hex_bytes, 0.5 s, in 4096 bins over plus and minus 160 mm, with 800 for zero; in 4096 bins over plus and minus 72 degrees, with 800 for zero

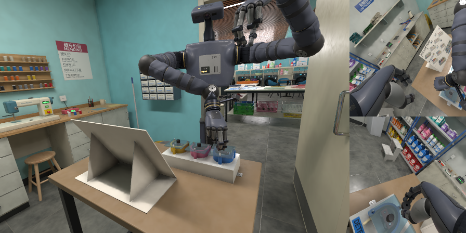R 159 275 579, 0 100 0, -2 0 -100, 19, tips 14 29 125, 24 62 126, 6 64 125, -10 43 56, -22 42 51. L 226 -87 533, 0 100 0, 87 0 50, 25, tips 15 -27 124, 24 -67 125, 6 -66 125, -10 -40 66, -21 -39 59. Base. Camera 415, -2 25 97, 100 7 0

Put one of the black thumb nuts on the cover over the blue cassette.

80A7FA8A5800800800F3F800800800800800800800800800800800800800800800800800800800800800BD9800800800800800800800800800800800800800800800800800800
